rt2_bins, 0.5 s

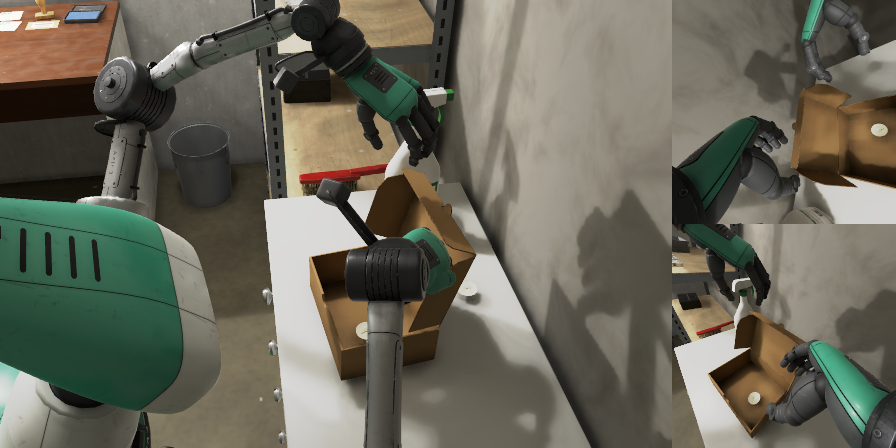R 523 86 230, -19 44 -88, 86 50 7, 58, tips 15 10 124, 21 83 125, 4 84 126, -12 84 122, -28 86 109. L 569 285 284, 23 16 -96, -69 72 -5, 52, tips 15 -15 124, 21 -82 125, 4 -82 125, -12 -83 122, -28 -85 109. Camera 371 -446 795, 11 74 -66, 99 -15 0

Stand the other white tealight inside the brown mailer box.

0 199 103 113 183 154 126 100 128 128 128 128 128 128 128 128 128 128 128 128 128 128 128 204 125 96 141 130 56 106 128 128 128 128 128 128 128 128 128 128 128 128 128 128 128
